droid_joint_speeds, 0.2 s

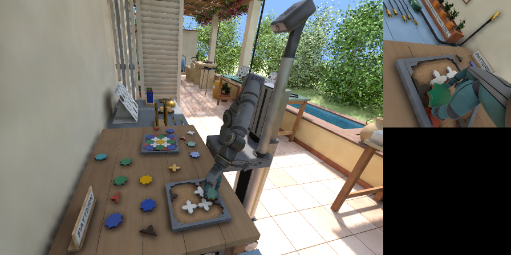R joints -94 24 -34 113 -30 21 68, 320 387 45, 0 0 -100, 92 39 0, 29, tips 13 10 104, 13 65 105, 5 38 53. Torso joints 526. Base. Camera 548 849 561, -24 -87 -43, -97 24 7

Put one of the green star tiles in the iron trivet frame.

[-0.03, 0.07, -0.02, -0.01, 0.00, -0.01, 0.08, 0.83, 0.000, 0.000, 0.000, 0.000, 0.000, 0.000, 0.000, 0.000, 0.000, 0.000, 0.000, 0.000, 0.00]
